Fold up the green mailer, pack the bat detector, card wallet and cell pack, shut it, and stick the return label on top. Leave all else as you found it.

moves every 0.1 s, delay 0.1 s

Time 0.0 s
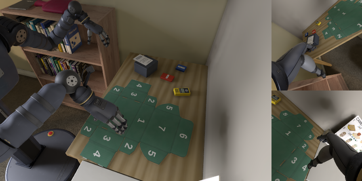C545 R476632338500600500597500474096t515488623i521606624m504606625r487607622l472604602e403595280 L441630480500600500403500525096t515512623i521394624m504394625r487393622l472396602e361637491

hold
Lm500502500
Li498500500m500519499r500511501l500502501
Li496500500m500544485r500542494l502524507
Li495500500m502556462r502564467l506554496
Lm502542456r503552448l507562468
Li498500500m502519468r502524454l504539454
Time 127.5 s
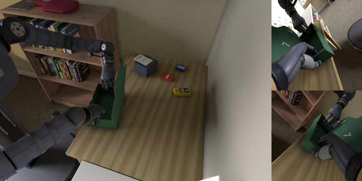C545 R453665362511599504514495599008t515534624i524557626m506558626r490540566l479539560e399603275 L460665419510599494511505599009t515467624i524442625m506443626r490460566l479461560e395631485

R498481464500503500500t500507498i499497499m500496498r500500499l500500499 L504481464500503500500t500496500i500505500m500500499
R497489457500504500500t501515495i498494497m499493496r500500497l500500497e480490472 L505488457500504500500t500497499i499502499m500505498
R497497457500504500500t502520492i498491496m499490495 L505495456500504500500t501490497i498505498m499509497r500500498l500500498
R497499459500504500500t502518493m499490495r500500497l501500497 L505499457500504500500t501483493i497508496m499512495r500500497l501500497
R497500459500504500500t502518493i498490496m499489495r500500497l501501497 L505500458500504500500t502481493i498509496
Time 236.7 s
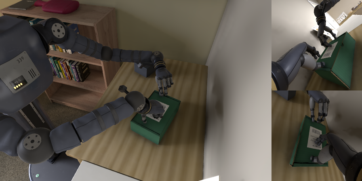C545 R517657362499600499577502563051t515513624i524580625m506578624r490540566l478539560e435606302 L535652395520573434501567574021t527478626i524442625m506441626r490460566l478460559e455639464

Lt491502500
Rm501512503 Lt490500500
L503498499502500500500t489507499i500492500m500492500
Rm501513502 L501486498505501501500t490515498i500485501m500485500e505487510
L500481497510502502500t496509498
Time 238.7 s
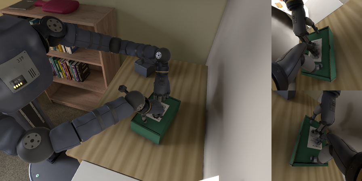C545 R517657362499600498578502563053t515513624i523581625m506581625r490540566l478539560e435605302 L527657388502600505508495600036t515480625i524429625m506429624r490460566l478460559e473622458

Rm500512503 L522508493i500496501m500496501
Rm500512504 L519508506i500495502m500495502
Rm500511504 L510509515i499495502
Ri500500501 L497510517i499497501m500497501
Ri500499500 L488511517
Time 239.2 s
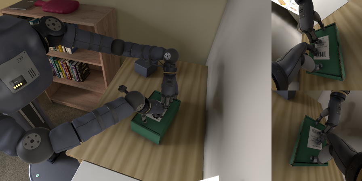C545 R517657362499600498577502563053t515513624i524582625m506581625r490540566l478539560e435605302 L535656386502600504508496600042t515480625i524422626m506424626r490460566l478460559e477621452

Ri500498500 L483511517i500505499
L486511513i501506499
L494510507i501506499m500501500
L500510503i501505500
Lm501501500
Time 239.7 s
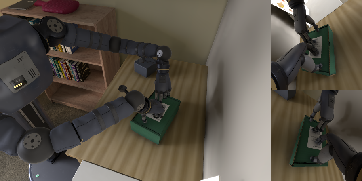C545 R517657362499600498577502563052t515513624i524581626m506580625r490540566l478539560e435605302 L528657392503600503507496600041t515480625i523424625m506424625r490460566l478460559e472622461

Lm501501501
R500505497t500492500i500507500m500521502e501495500 L502500504t500509500i501493500m501491500
R498488496m499523502e502480493 L503483506t500514500i501486500m500483500
R493473494m499522500e500474485 L504467511501500500500i500485500m500483500
R484464491m500500499e495477477 L503462519i500492500m500493500
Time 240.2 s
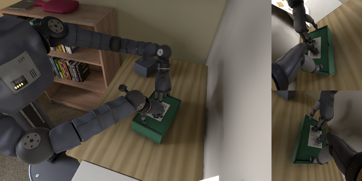C545 R517655361497600497578504563068t515508624i524586626m506596628r490540566l478539560e435602300 L529654393501600505507495600054t515487625i524420626m507417625r490460566l478460559e472621462

R474464486m501489498e491480470 L501464527m500501500
R470465484m501487499 L502465531
R470467483m500491499 L504466534
R470467483 L505467535
R476474487 L503474528
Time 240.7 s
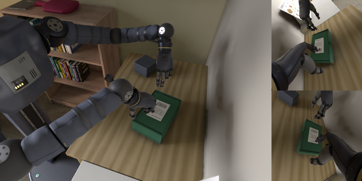C545 R504636353497600497578505563068t515505624i524588626m506590626r490540566l478539560e431591284 L530634408502600505507495600068t515495625i524411626m507411625r490460566l478460559e472611469

R487487493500500500500 L501487513
hold
hold
hold
hold
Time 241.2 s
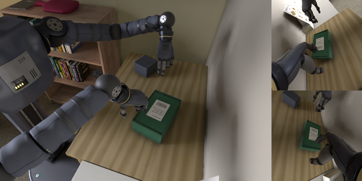C545 R498629349496600497578505563068t515505624i524588626m506588626r490540566l478539560e427588278 L531628415502600505507495600068t515495625i524411626m507412625r490460566l478460559e472608471

R499499500
R499499500 L498499500
L498499500
hold
L499500501
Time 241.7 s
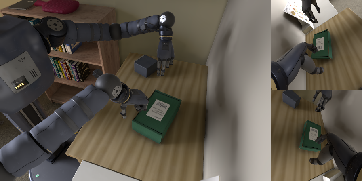C545 R498629350496600497578505563068t515505624i524588626m506588626r490540566l478539560e427588278 L530627415502600505507495600068t515495625i524411626m507412625r490460566l478460559e472608471

hold
hold
hold
hold
hold
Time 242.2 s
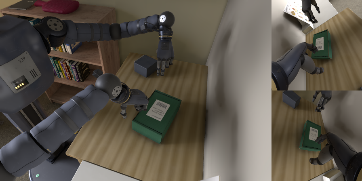C545 R498629350496600497578505563068t515505624i524588626m506588626r490540566l478539560e427588278 L530627415502600505507495600068t515495625i524411626m507412625r490460566l478460559e472608472

hold
hold
hold
hold
hold
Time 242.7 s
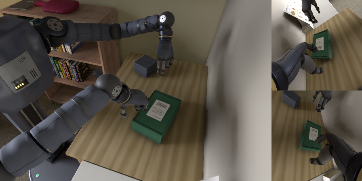C545 R498629350496600497578505563068t515505624i524588626m506588626r490540566l478539560e427588278 L530627415502600505507495600068t515495625i524411626m507412625r490460566l478460559e472608472

done
